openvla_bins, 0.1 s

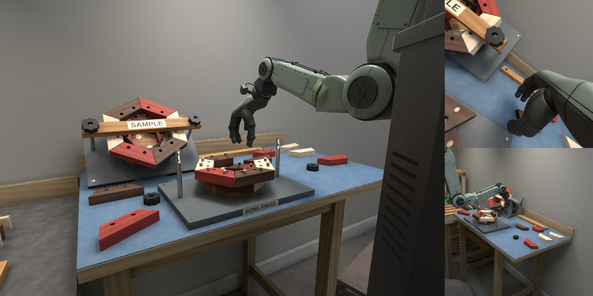R 72 -28 880, 0 98 21, -50 -18 85, 57, tips 19 18 148, 31 94 150, 9 94 150, -13 49 80. Base. Camera 281, -1 -98 -22

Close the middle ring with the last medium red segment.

137 125 144 128 128 128 126 128 128 128 128 128 128 128 128 128 128 128 128 128 128 128
